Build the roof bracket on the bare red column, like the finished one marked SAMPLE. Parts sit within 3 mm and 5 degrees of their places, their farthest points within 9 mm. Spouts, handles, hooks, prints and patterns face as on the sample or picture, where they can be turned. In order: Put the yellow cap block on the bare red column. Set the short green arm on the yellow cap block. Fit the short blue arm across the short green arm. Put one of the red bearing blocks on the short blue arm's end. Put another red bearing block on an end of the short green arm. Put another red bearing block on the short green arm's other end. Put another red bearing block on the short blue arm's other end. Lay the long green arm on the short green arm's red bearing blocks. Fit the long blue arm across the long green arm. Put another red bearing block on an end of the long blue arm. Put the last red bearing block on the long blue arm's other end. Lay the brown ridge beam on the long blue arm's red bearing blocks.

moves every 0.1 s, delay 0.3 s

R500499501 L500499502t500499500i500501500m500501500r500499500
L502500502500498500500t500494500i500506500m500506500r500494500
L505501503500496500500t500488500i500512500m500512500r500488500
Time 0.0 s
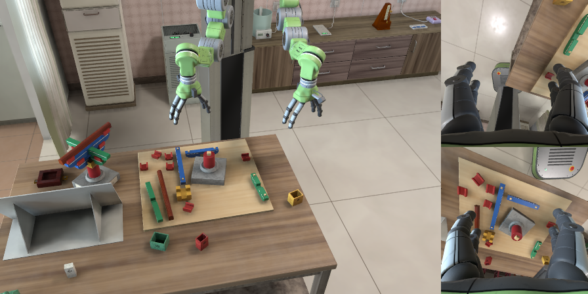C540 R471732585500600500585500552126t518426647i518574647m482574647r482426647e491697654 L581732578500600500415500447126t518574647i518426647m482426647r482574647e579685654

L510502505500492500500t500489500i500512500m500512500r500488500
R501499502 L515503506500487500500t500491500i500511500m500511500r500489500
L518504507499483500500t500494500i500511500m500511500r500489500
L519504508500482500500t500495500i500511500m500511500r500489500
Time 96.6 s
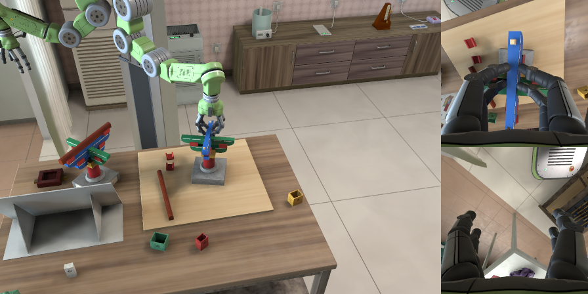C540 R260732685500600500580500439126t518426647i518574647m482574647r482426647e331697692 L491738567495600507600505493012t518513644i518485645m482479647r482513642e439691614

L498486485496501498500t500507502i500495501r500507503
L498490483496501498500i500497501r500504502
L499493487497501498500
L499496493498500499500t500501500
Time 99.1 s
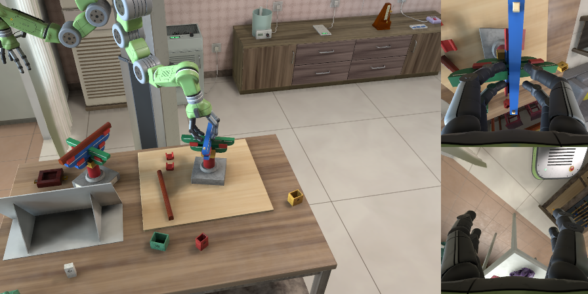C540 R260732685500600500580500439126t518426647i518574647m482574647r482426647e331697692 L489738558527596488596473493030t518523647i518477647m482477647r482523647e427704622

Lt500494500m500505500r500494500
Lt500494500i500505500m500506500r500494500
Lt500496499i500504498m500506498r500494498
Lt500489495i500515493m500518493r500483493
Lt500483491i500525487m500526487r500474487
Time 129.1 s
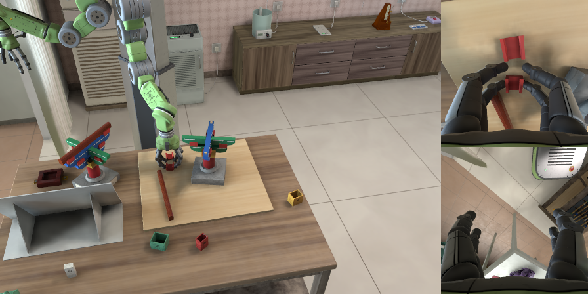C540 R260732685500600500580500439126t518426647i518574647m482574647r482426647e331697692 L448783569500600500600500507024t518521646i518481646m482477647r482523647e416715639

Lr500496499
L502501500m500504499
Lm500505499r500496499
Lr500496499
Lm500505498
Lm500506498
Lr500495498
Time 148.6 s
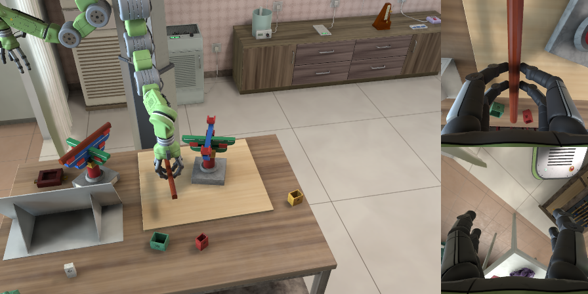C540 R260732685500600500580500439126t518426647i518574647m482574647r482426647e331697692 L454759531500600500598500522013t518514646i518485646m482485646r482514646e429707604

L524460519501507500500
L531468523500508500500
L536476527500509500500
Re500501500 L539484529501510500500e509478511
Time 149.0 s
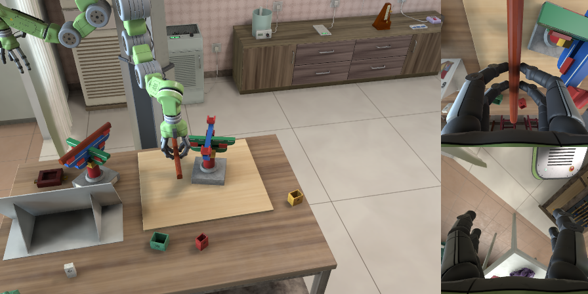C540 R260732685500600500580500439126t518426647i518574647m482574647r482426647e331697692 L462739537501600500599499515013t518514646i518485646m482485646r482514646e432698605

L539489529501510499500
L534495526501509499500
L528500522501507499500
L518502513500504499500
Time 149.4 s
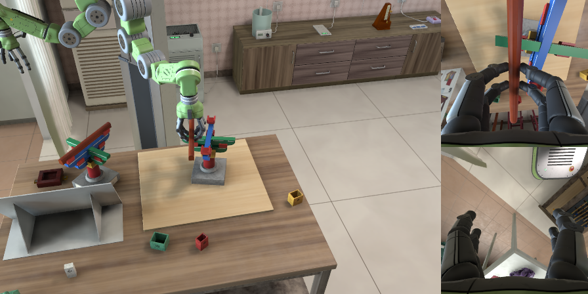C540 R260732685500600500580500439126t518426647i518574647m482574647r482426647e331697692 L477728548500600499600500502013t518514646i518485646m482485646r482514646e435689609

L509504507500502500500
L503503503
hold
L500500501500500499500
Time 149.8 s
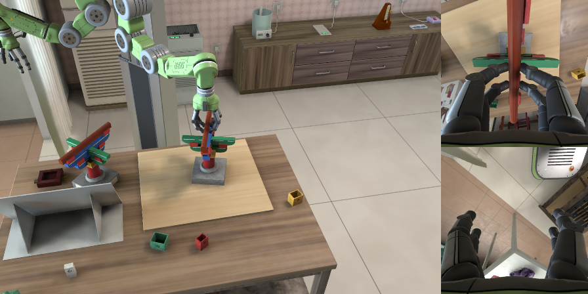C540 R260732685500600500580500439126t518426647i518574647m482574647r482426647e331697692 L489728556501600500600499491013t518514646i518485646m482485646r482514646e439686611

hold
hold
hold
hold
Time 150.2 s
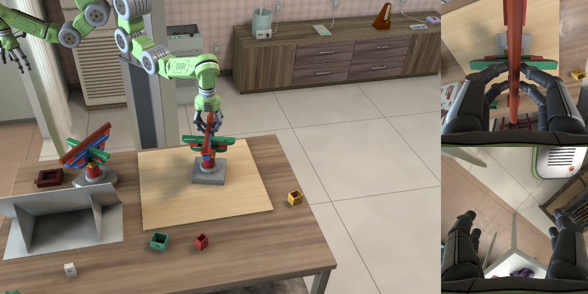C540 R260732685500600500580500439126t518426647i518574647m482574647r482426647e331697692 L490729557501600500600499490013t518514646i518485646m482485646r482514646e439687611

L499503501
L499507500500500499500
L500509500
L500508500
L500508501
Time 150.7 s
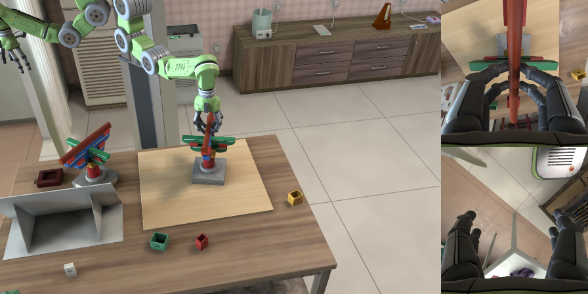C540 R260732685500600500580500439126t518426647i518574647m482574647r482426647e331697692 L490730557502600500600498490013t518514646i518485646m482485646r482514646e439687612

L500508501
L500509501
L499512502500499500500
L499516501t500483493i500523490r500478490
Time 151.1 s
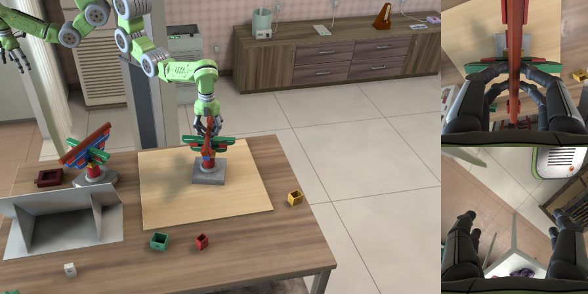C540 R260732685500600500580500439126t518426647i518574647m482574647r482426647e331697692 L490733557502600500599498490013t518514646i518485646m482485646r482514646e438690612

L500518501t500483492i500524489m500523489
L500516501t500482492m500524489r500477489
Li500525489
L500508501t500481491i500525488m500525488r500476488
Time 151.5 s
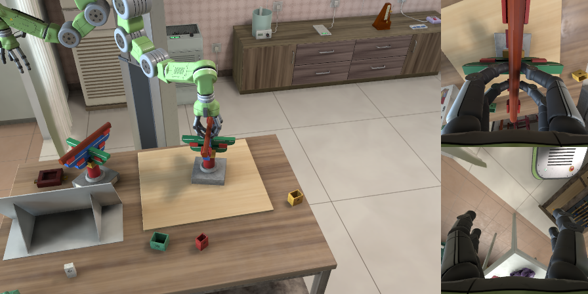C540 R259732686500600500580500439126t518426647i518574647m482574647r482426647e331697692 L490735557504600499600496491013t518514646i518485645m482486645r482514646e438691612

L500502501i500526488r500475488
L500501501
L500502501500500501500
hold
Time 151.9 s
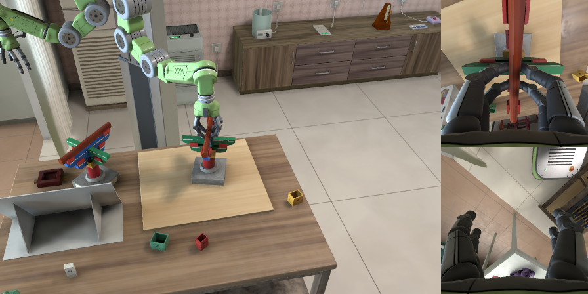C540 R259732685500600500580500439126t518426647i518574647m482574647r482426647e331697692 L490735557503600499600497491013t518514646i518486645m482486645r482515646e438692612

hold
L500501501t500490496i500514495m500513495r500487495
Lt500499500i500501500m500501500r500499500
Lt500501500i500499500m500499500r500501500
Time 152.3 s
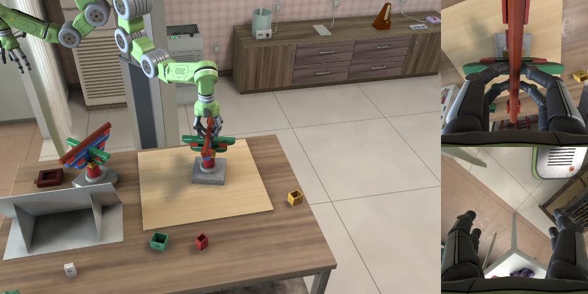C540 R260732685500600500580500439126t518426647i518574647m482574647r482426647e331697692 L490735557502600500600498491013t518514646i518486646m482486645r482514646e438691612

L500500502t500501500i500499500m500499500r500501500
L500494502t500502500i500499500m500499500r500502500
L500486501t500502500i500498500m500498500r500502500
L502473501t500509500i500491500m500491500r500509500
L506465504t500514500i500486500m500485500r500514500
L518469511t500518499i500482500m500481500r500518500e512484496
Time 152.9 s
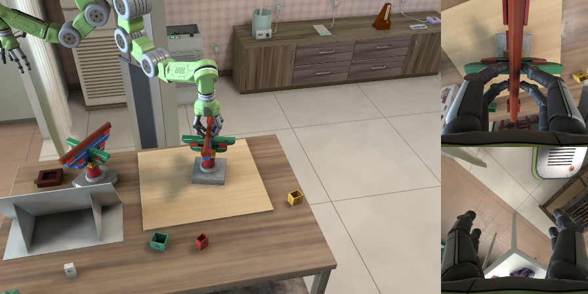C540 R260732685500600500580500439126t518426647i518574647m482574647r482426647e331697692 L490733557502600500600498491018t518517647i518483646m482483646r482517646e438690612

L531479517t500513499i500486500r500514500
L540493521t500507500m500492500
L543504523
L544510523
